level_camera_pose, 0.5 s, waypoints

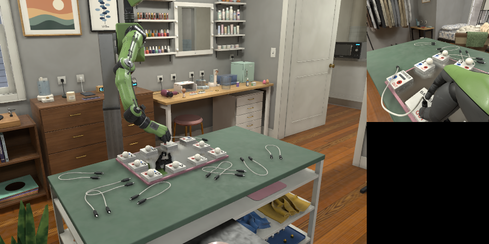R -104 519 1397, 23 84 49, 91 0 -42, 9, tips 16 30 124, 15 64 125, 6 43 68, -10 41 63. Base. Camera 1415, -1 29 96, 100 2 0
R474630599523584549591500458009t500500500i500500500m500500500r500500500 B500500500

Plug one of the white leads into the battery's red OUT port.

R473629600522584549592500460003t499504500i500496500m500500507r500499503
